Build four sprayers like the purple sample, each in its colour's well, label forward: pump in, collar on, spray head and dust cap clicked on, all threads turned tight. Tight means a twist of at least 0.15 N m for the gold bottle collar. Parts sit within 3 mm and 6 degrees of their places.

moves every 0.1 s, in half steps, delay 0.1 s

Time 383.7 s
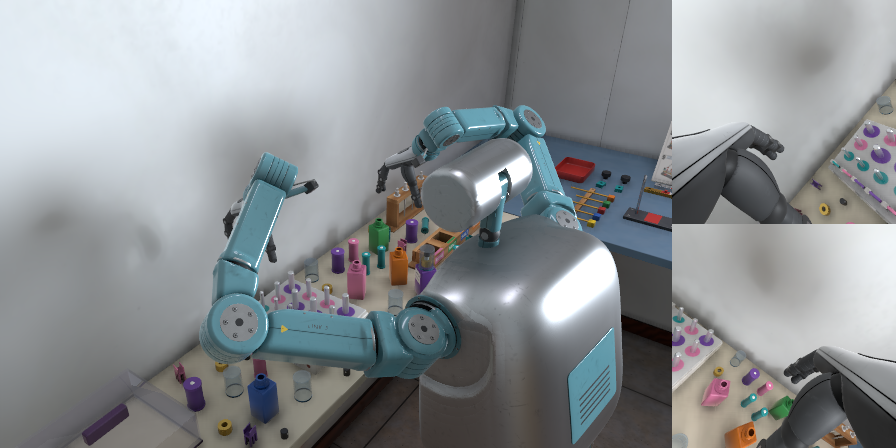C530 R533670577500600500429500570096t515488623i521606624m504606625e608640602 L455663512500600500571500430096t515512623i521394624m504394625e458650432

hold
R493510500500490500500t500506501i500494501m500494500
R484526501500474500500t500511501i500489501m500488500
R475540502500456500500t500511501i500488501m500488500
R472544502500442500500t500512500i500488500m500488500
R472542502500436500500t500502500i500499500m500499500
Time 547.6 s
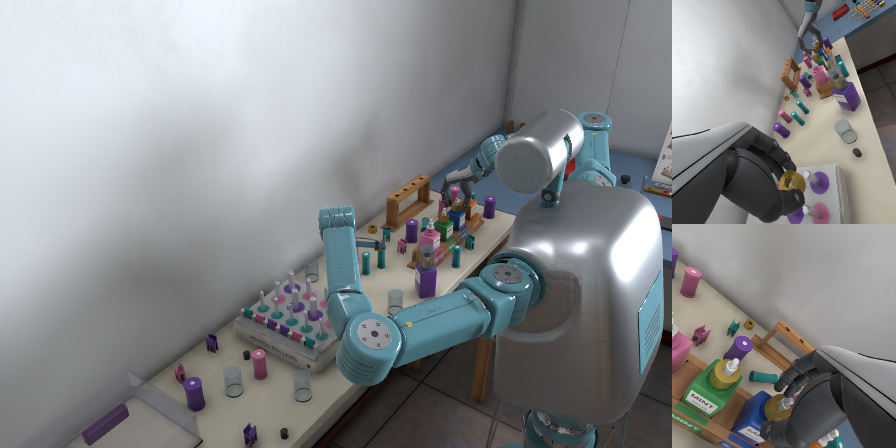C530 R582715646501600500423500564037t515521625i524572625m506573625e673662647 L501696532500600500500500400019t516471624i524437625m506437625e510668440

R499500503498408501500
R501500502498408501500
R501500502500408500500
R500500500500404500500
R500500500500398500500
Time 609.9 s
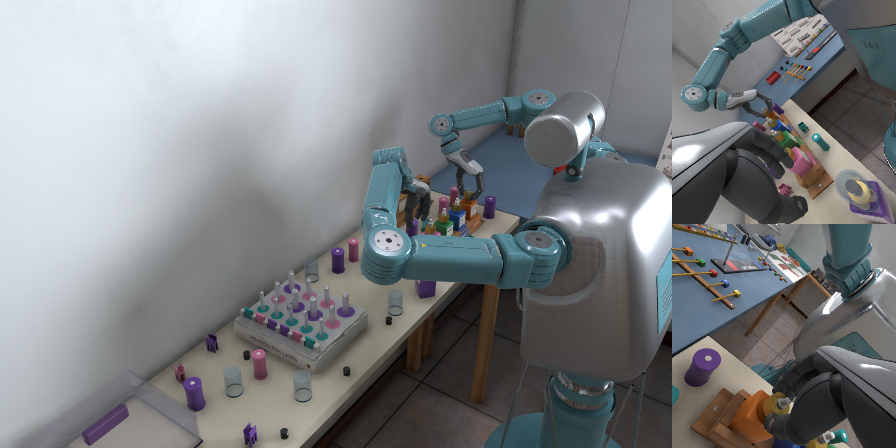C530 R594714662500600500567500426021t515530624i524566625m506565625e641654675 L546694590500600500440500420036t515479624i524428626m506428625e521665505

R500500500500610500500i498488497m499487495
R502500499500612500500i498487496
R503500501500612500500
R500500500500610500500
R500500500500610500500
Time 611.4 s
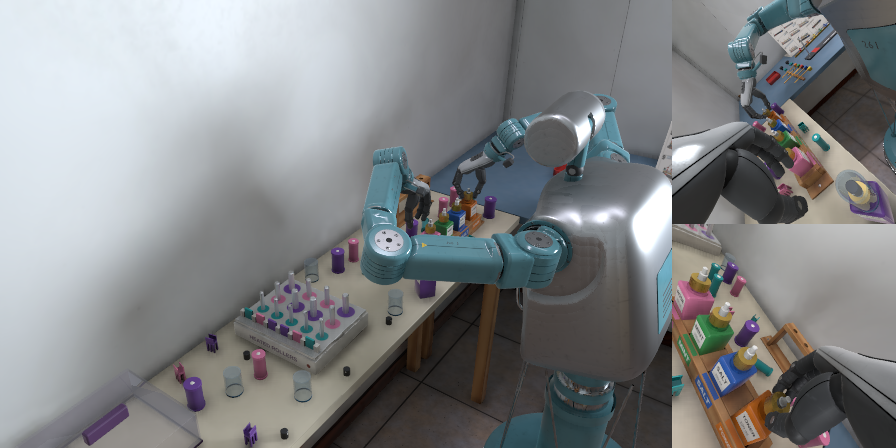C530 R594714661500600500408500538019t515531624i524565625m506564625e686659679 L546694590500600500440500420036t515479624i524428626m506428625e521665505

R497500499500608500500
R497500499500612500500e380460496
R498500501500614500500e376460484
R498500501502614499500e384464476
R500500500501612497500e395458464
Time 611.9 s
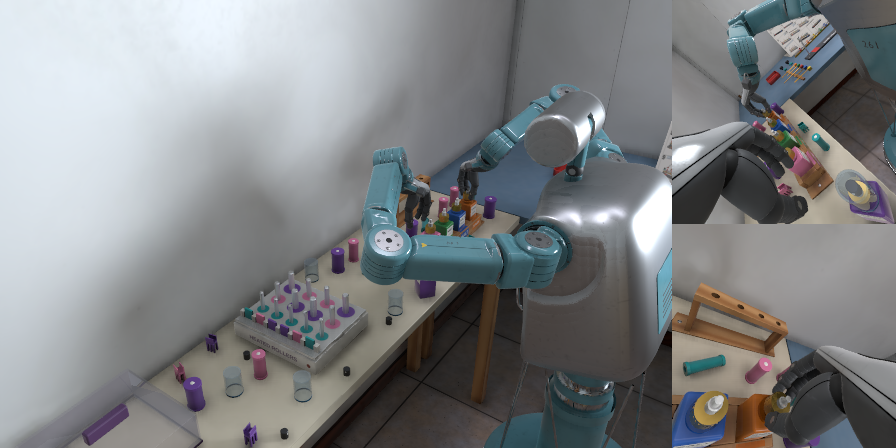C530 R594714662499600499482500598019t515531624i524565625m506564625e660652679 L546695590500600500440500420036t515479624i524428626m506428625e521665505

R500500500501612497500e410446454
R500500500501612497500e423452453
R498500501500582500500
R500498500500536500500
hold
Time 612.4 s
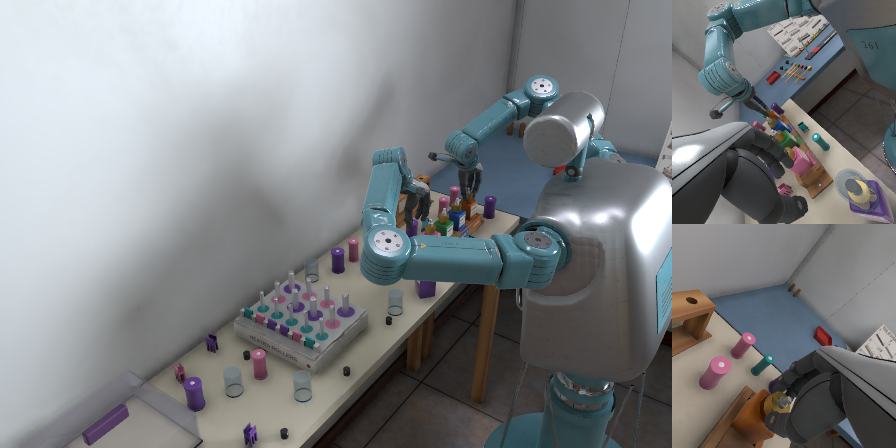C530 R594714662500600500563500578019t515531624i524565625m506564625e639642670 L546694590500600500440500420036t515479624i524428626m506428625e521665505

R500500500500500500500
Rt502523491i498488496m500488495
Rt501511497i499494499m500494498
R500500500500498500500t500499500i500501500m500500501
R500498500500494500500m500501500
R500498500500490500500t500499500i500502500m500502500
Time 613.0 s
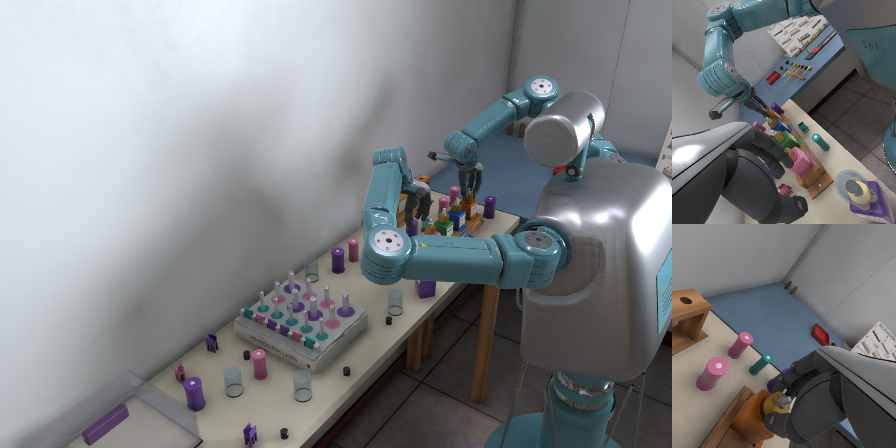C530 R594714662500600500563500578021t515530624i524566625m506565625e639642670 L546694590500600500440500420036t515479624i524428626m506428625e521665505

R500500500500474500500t500499500i500502500m500502499
R500500500500450500500t500497500i500503500m500503500e525488505
R500500500500426500500t500493500i500505500m500506500
R500500500500404500500i500503500
R501500502498392501500i500502500
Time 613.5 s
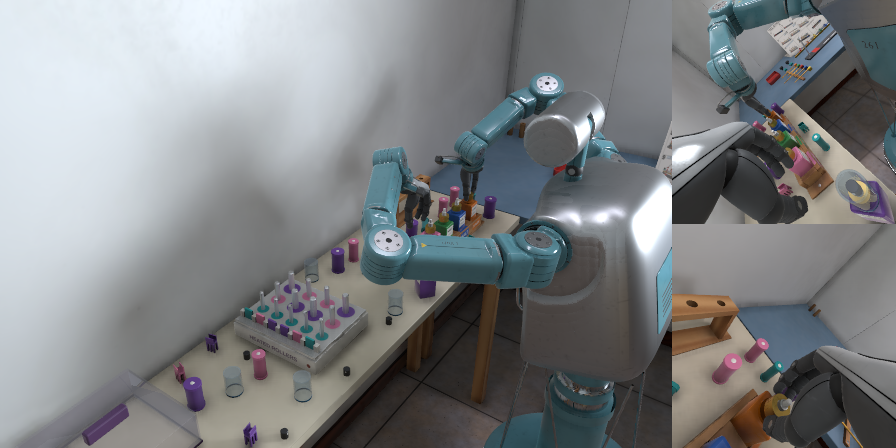C530 R594714662500600500532500595029t515526624i524570625m506569625e644641671 L546694590500600500440500420036t515479624i524428626m506428625e521665505

R501500502498390501500m501501500e605518529
R502500499500390500500
R501500497500390500500
R500500500500392500500
R501500502500396500500
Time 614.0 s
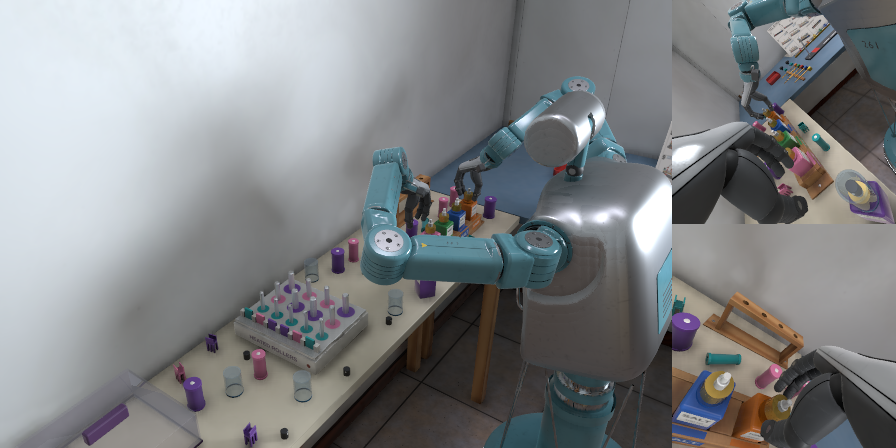C530 R594714661500600500438500578036t515521624i524572625m507572625e671648678 L546694590500600500440500420036t515479624i524428626m506428625e521665505

R501500502500400500500
R501500502498408501500
R499500503498412501500
R499500503500414500500e505522504
R498500501501414502500e487530509 Le500500500
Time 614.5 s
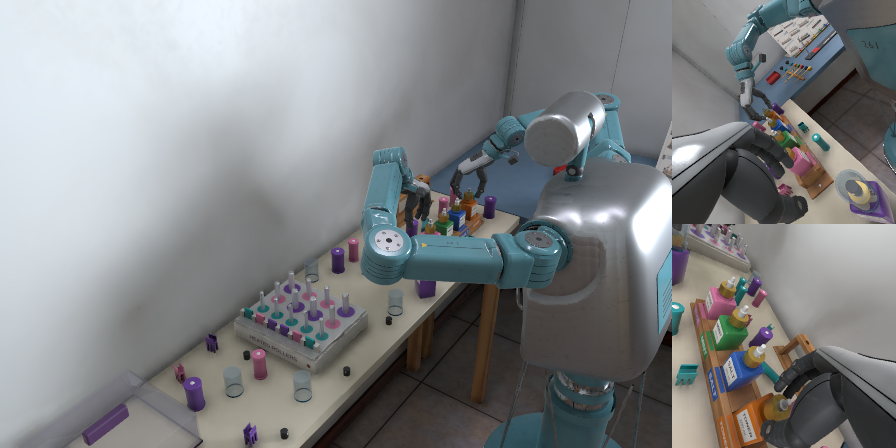C530 R594714662500600500400500501036t515521624i524572625m507572625e688658678 L546694590500600500440500420036t515479624i524428626m506428625e521665505

R498500501500410500500e470538513
R500500500500400500500
R500500500500392500500
R499498498500388500500
R499500498500388500500
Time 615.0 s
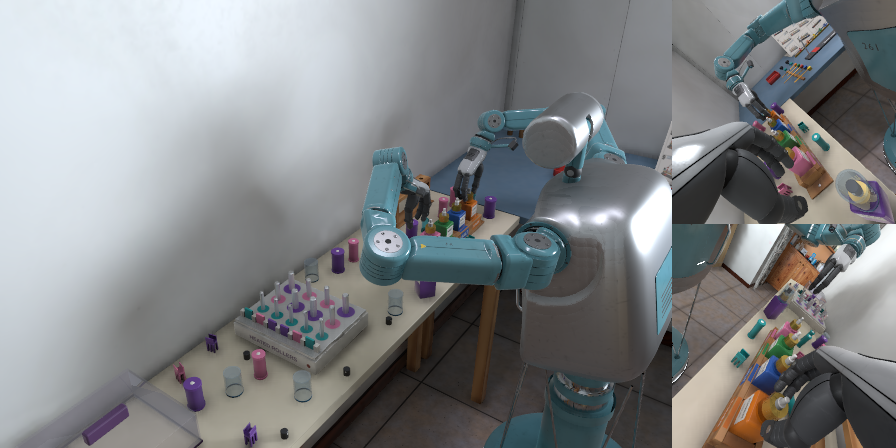C530 R594714662500600500434500425036t515521624i524572625m507572625e678665682 L546695591500600500440500420036t515479624i524428626m506428625e520665505

R499502498500388500500
R499502498500388500500e400496490
R500500500500388500500e404484482
R500500500503388501500
R498502501503388501500e421484475
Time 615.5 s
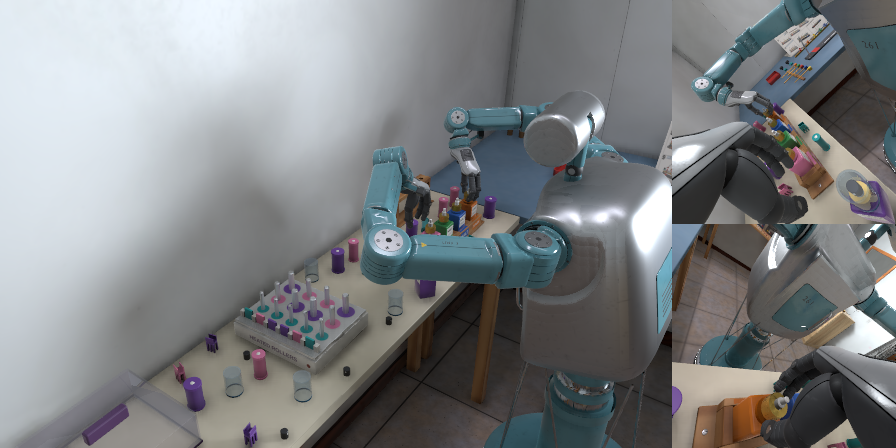C530 R594714662500600499529499404036t515521624i524572625m507572625e652665680 L546694590499600500440500420036t515479624i524428626m506428625e521665505

R498502501503388501500e432458470
R500498500503388501500e445440467
R502498499503402501500e460438469
R500500500502444499500
hold
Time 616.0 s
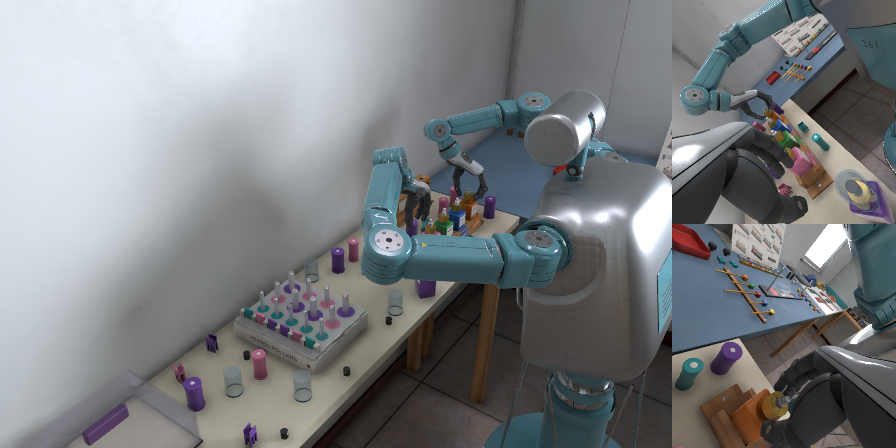C530 R594714662500600500596500472036t515521624i524572625m507572625e636654673 L546694590500600500440500420036t515479624i524428626m506428625e521665505

R501502502500498500500
hold
R500500500
Rt500504500i500496500m500496500
Rt500505500i500495500m500495500
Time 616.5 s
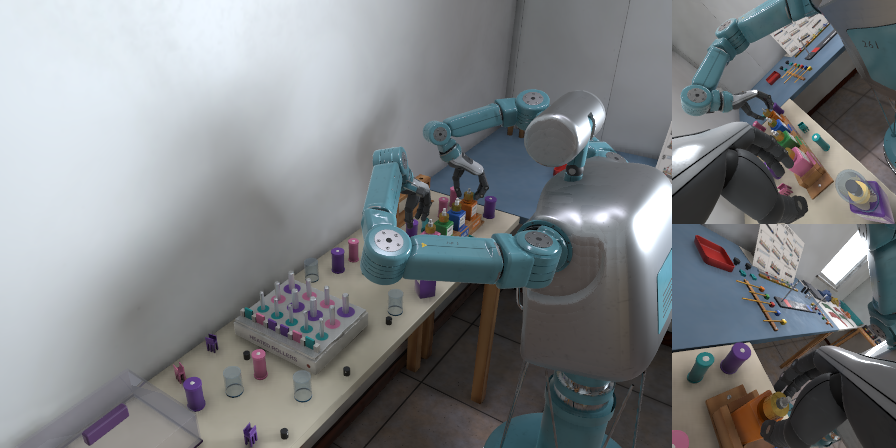C530 R594714662500600500598500480036t515521624i524572625m507572625e636653672 L546694590500600500440500420036t515479624i524428626m506428625e521665505

R500500500500502500500i500495500m500495500
R500500500500506500500t500504500i500495500m500495500
R500500500500516500500t500503500i500495500m500495500
R500500500500540500500t500503500i500495500m500495500
R500500500500564500500t500501500i500499500m500499500e518502509
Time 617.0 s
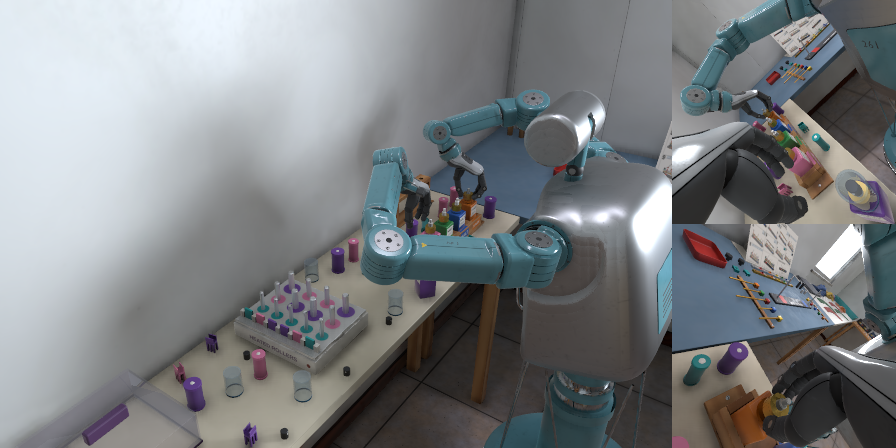C530 R594714662500600500596500471024t515527624i524565626m507565626e636653672 L546694590500600500440500420036t515479624i524428626m506428625e521665505

R501500502500588500500t502511497i499495498m499495497
R500500500500604500500t503521493i498491496m499490495e552502521
R500500500500610500500t504527490i498487495m499487494
R501500502500610500500t503525491
R501500502498610501500i498487496
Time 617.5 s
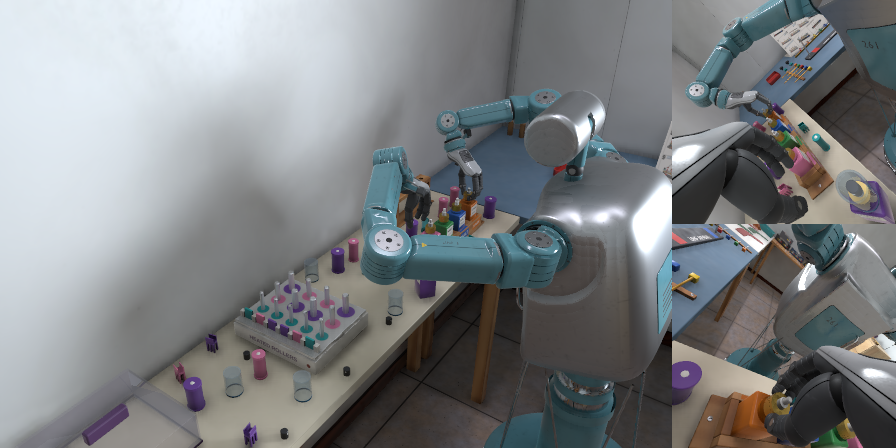C530 R594714662500600501540500408019t515530623i525564625m506563625e646654677 L546694590500600500440500420036t515479624i524428626m506428625e521665505

R500500500498612501500i497487496
R502500499500612500500
R502500499500612500500e603500499 Le500500500
R500500500500612500500
R500498500498608501500
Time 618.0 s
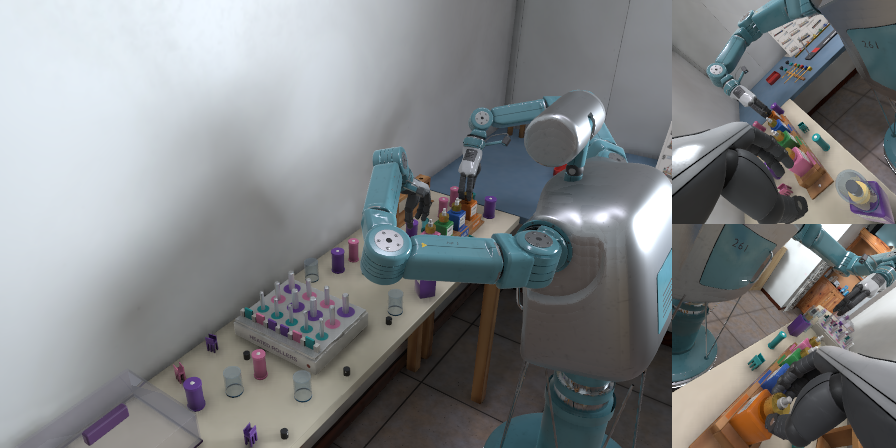C530 R594714662500600501442501418019t514530623i524563625m506564625e672657681 L546694590500600500440500420036t515479624i524428626m506428625e521665505

R500498500498596501500e565490486
R499498498498584501500
R499500498500580500500e530506495
R499500498500580500500e516524502
R500500500500582500500e499524506
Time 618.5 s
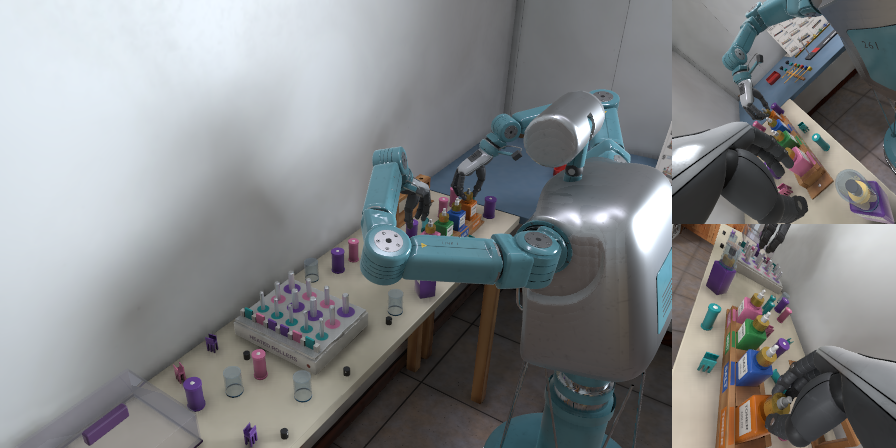C530 R594714662501600500401501486019t514530623i524563625m506564625e687656678 L546694590500600500440500420036t515479624i524428626m506428625e521665505

R498500501500586500500e482516509
R498500501500596500500e458512513 Le500498500
R498500501501604502500
R498500501501608502500
R498500501500610500500e385460500
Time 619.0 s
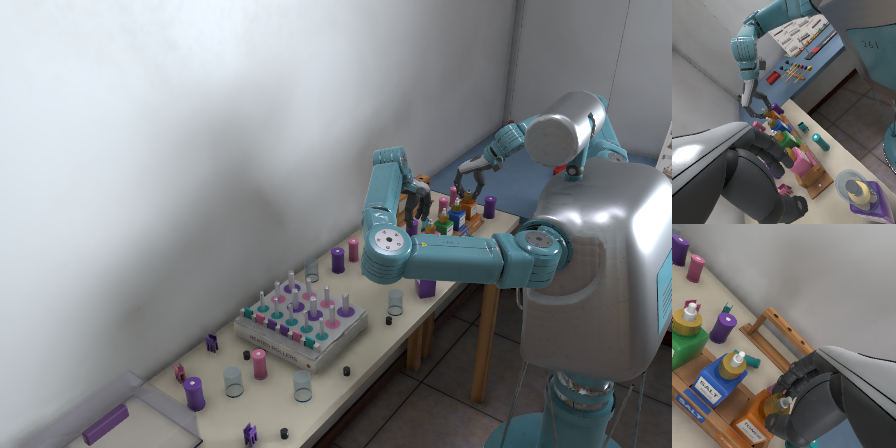C530 R594714662500600500424500565019t514530623i524563625m506564625e680659680 L546694591500600500440500420036t515479624i524428626m506428625e521665505

R498500501500612500500e376454486 Le501496497
R500500500502614499500t505524491 Le498506501
R500502500501614497500e391454466
R499500498499614498500e404440453
R500498500502614499500e416446450
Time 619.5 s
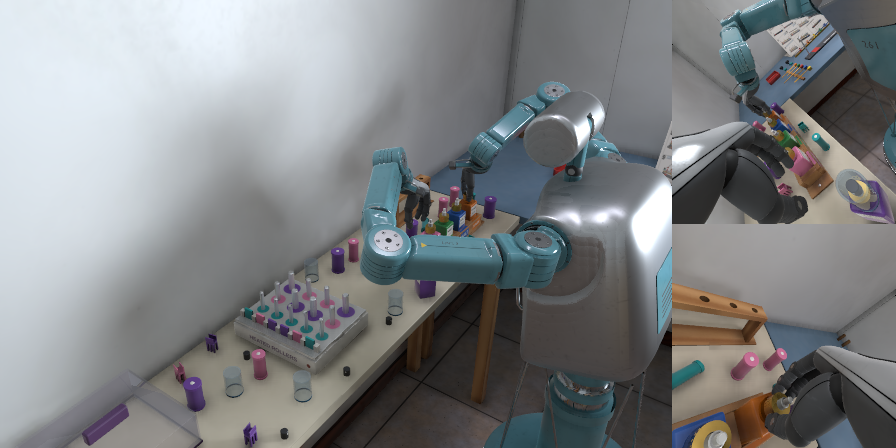C530 R594715662500600499516501599019t515530623i524564625m506564625e651649677 L546694591500600500440500420036t515479624i524428626m506428625e521665505

R500498500502592499500e444466463
R498498501500548500500
hold
R500498500500502500500
hold
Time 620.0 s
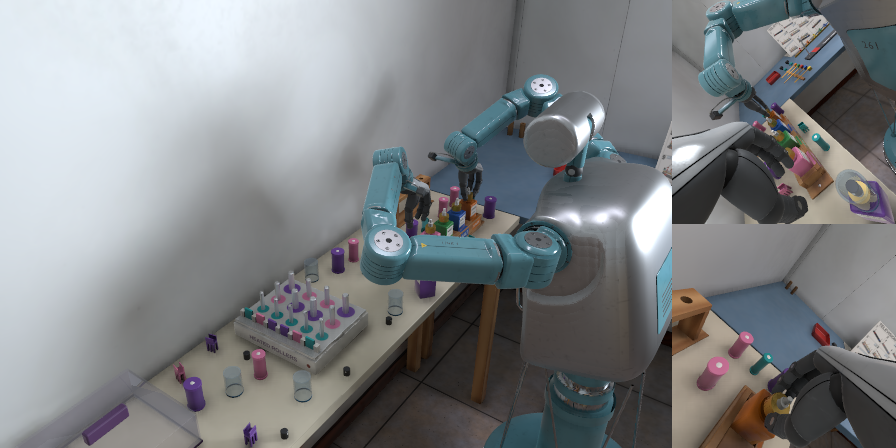C530 R594714662500600500563500578019t515530623i524564625m506563625e639642669 L546694590500600500440500420036t515479624i524428626m506428625e521665505

hold
Rt503518495i498489497m500491497
R500502500500496500500t501506498i499496499m500497499
R500502500500492500500t500499500i500501500m500501500
R500500500498486501500t500499500
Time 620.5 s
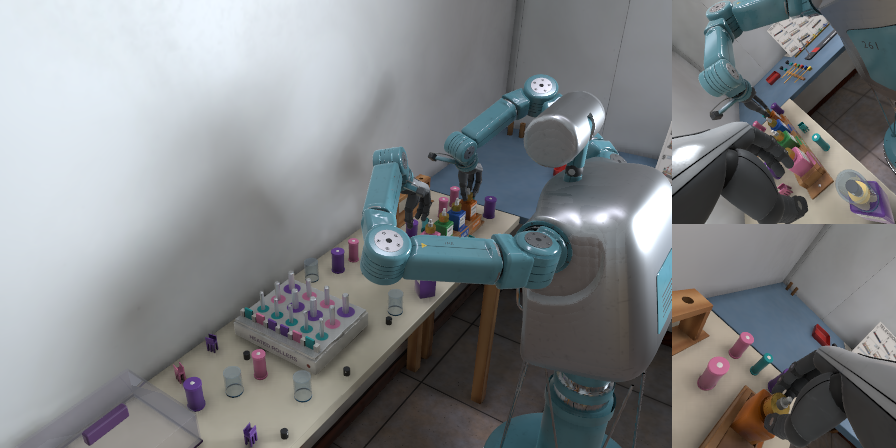C530 R594714662500600500562500579020t515529624i524564625m506564625e638642669 L546694590500600500440500420036t515479624i524428626m506428625e521665505

R500498500498464501500t500499500i500502500m500502500
R500500500500440500500t500499500i500502500m500502500
R501500502500416500500t500495500i500506500m500506500e550492515
R501500502500400500500t500494500i500507500m500506500
R502500499500392500500i500505500
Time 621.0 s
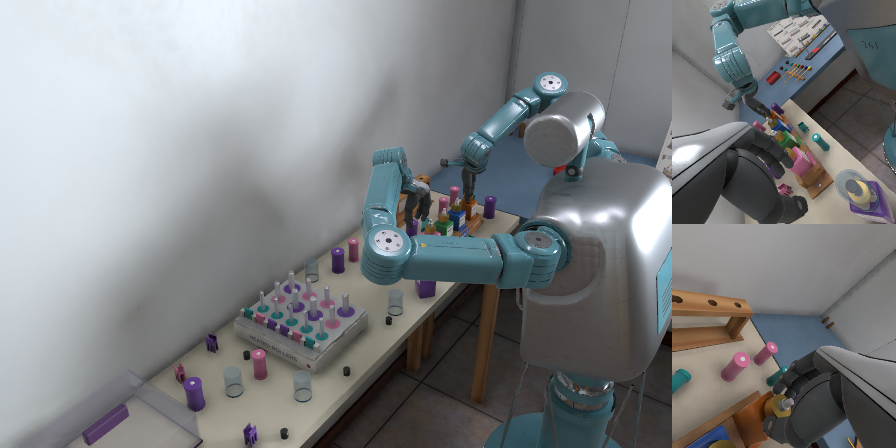C530 R594714662500600500515500599029t515525624i524569625m506569625e645641671 L546694590500600500440500420036t515479624i524428626m506428625e521665505

R502502499500390500500t500498500e607520527
R500500500500388500500e621542528
R500498500500390500500
R501500502500394500500
R501500502498398501500
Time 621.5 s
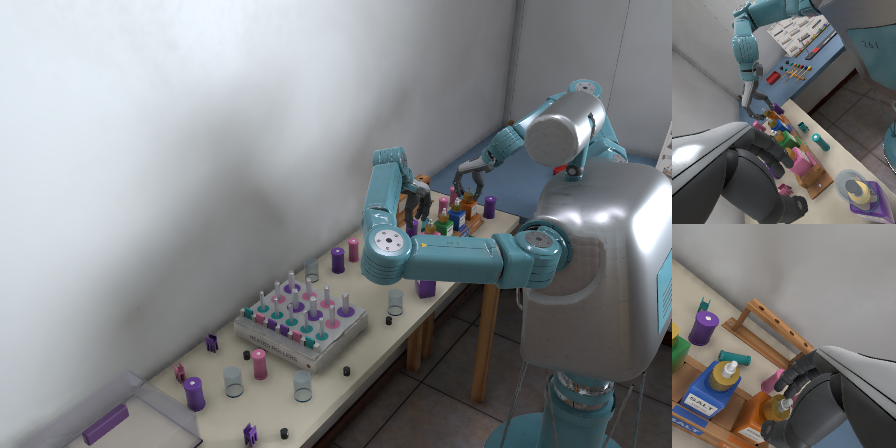C530 R594714662501600500425500566036t515521624i524573625m506572625e673649678 L546694590500600500440500420036t515479624i524428626m506428625e521665505

R501500502498404501500
R501500502500412500500
R499500503500416500500
R498500501500416500500e498528508
R498500501501414502500e483536511 Le500500500
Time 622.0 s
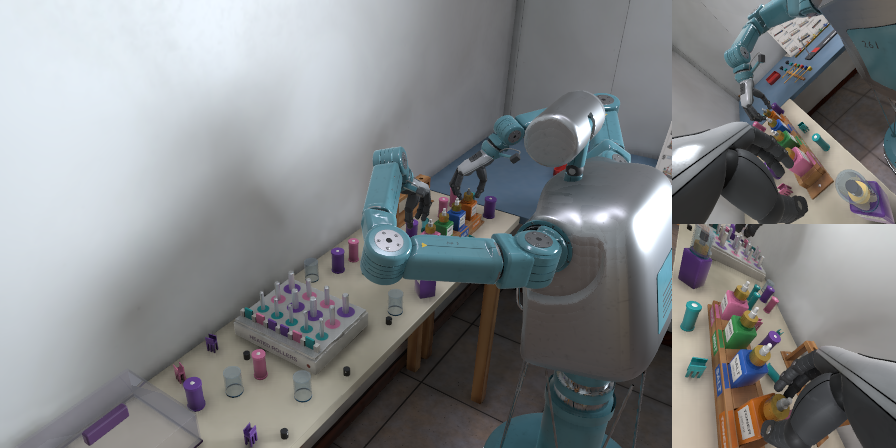C530 R594714662501600500401501489036t515521624i524573625m506572625e688658678 L546694590500600500440500420036t515479624i524428626m506428625e521665505

R501502502500408500500e466538513
R500500500500398500500
R499500498500390500500
R499500498500388500500
R499500498500388500500e401498503
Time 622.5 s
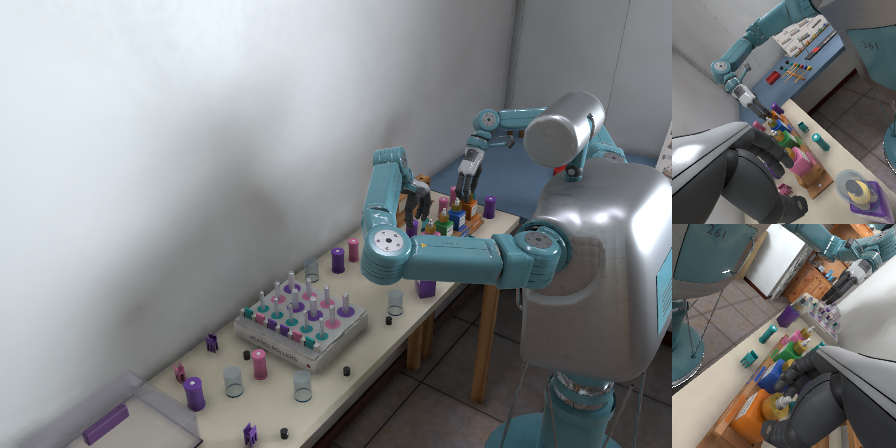C530 R594714662500600500447500415036t515521624i524573625m506572625e677666682 L546694590500600500440500420036t515479624i524428626m506428625e521665505

R499500498500388500500
R499500498500388500500e399488488
R500502500502388499500
R499500503503388501500e411486478
R500502500503388501500e425472473
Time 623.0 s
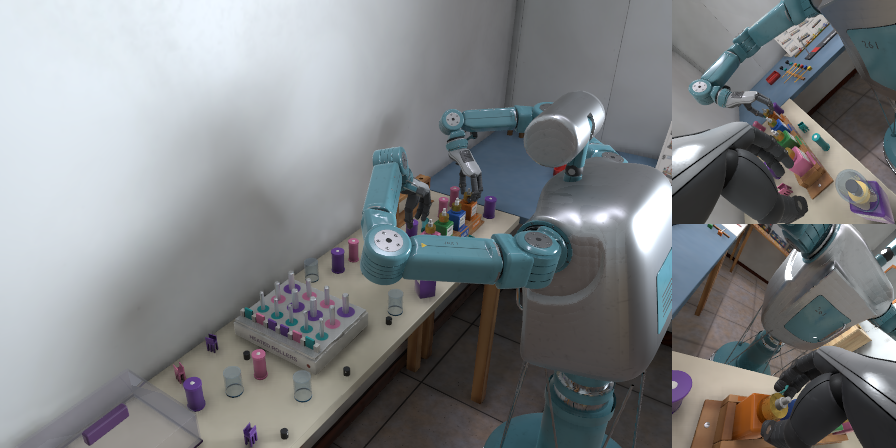C530 R594714662500600499545499410036t515521624i524573625m506572625e651665680 L546694590500600500440500420036t515479624i524428626m506428625e521665505

R500500500503388501500e436448468
R500498500503388501500e447444468
R501498502502414499500
R501500502500456500500
R500502500500488500500
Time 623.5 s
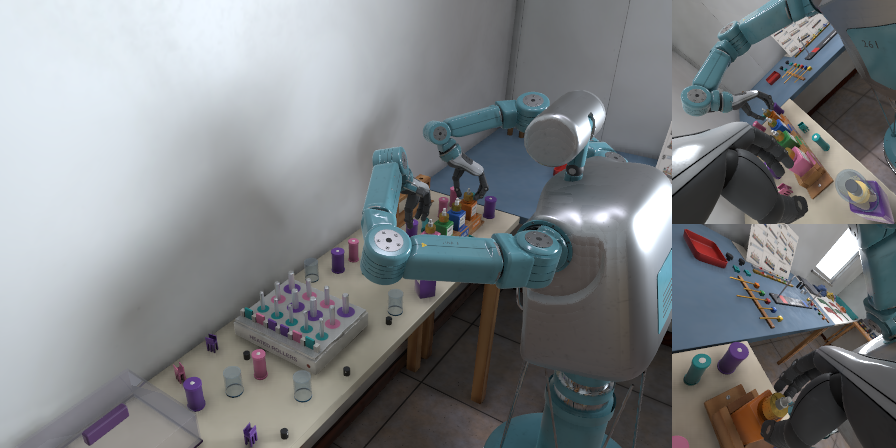C530 R594714662500600500598500478036t515521624i524573625m506572625e636655673 L546694590500600500440500420036t515479624i524428626m506428625e521665505

hold
hold
Rt500504501i500495500m501495500
R500500500500502500500
R500500500500504500500t500504500i500495500
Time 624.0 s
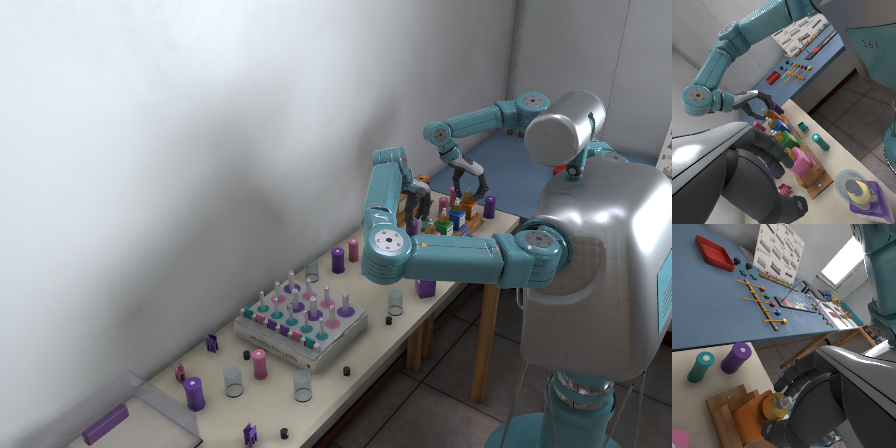C530 R594714662500600500598500480032t515523624i524571625m506570625e636655673 L546694590500600500440500420036t515479624i524428626m506428625e521665505

R500500500500508500500t500505500i500495500m500495500
R501500502500524500500t500505500i500495500m500495500e507498503
R501500502500546500500i500494500m500495500
R500500500500570500500t500501500i499499500m500499500e527502511
R500500500500592500500t502511497i499495498m499496498
